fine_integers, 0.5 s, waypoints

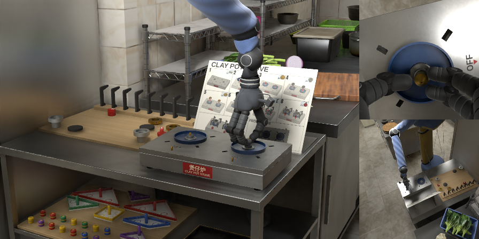R 316 -1055 873, 0 0 -100, -72 69 0, 20, tips 0 -22 158, 15 21 160, -15 21 160. Base. Camera -1323 -909 1450, 96 4 -29, 4 -100 -2
31644,-105479,87332,12368,-28849,-60,2020,0,-2189,15841,1517,2065,15985,-1517,2099,15968,0,0,0

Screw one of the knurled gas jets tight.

31450,-105165,87283,24436,-19757,-64,1163,0,-1788,15841,1517,1565,15985,-1517,1699,15968,-2,-1,-2
